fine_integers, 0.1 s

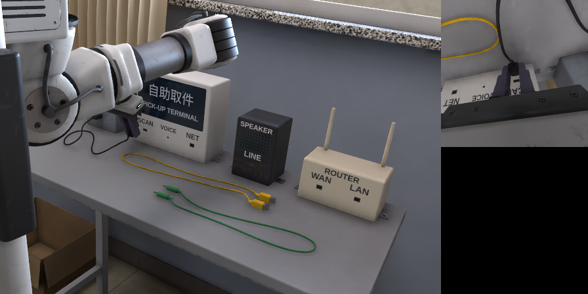R 728 345 54, 41 6 -91, -15 99 0, 17. Camera -66 -549 531, 74 55 -39, 62 -78 10
72850,34477,5437,-1988,27036,415,1676

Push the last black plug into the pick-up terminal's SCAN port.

74060,34135,5437,-1989,27041,425,936
